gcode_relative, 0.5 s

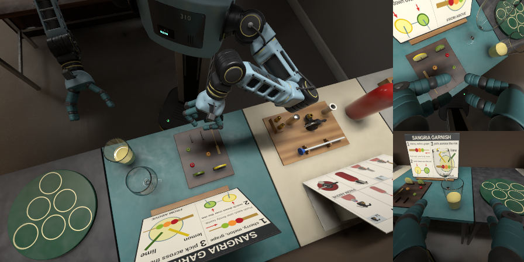R 473 -179 187, 64 63 -44, 70 -72 -1, 111, tips 19 -64 131, 19 64 131, -19 64 131, -19 -64 131. L 404 188 218, 46 -15 -87, 9 -97 22, 18, tips 19 16 109, 19 -19 109, -19 -19 109, -19 19 109. Camera 620 229 795, -32 -7 -95, -34 94 5

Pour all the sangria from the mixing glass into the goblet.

T1 G91 G1 X35.0 Y48.4 Z-75.6 A4.0 B-4.3 C6.3 S110.9
T2 G91 G1 X-28.3 Y52.8 Z-96.2 A4.7 B19.3 C18.4 S10.5
T2 M100 (thumb) 0.0 -2.1 -0.4
T2 M100 (index) 0.0 1.7 -0.2
T2 M100 (middle) 0.0 2.0 -0.2
T2 M100 (ring) 0.0 -2.0 -0.2
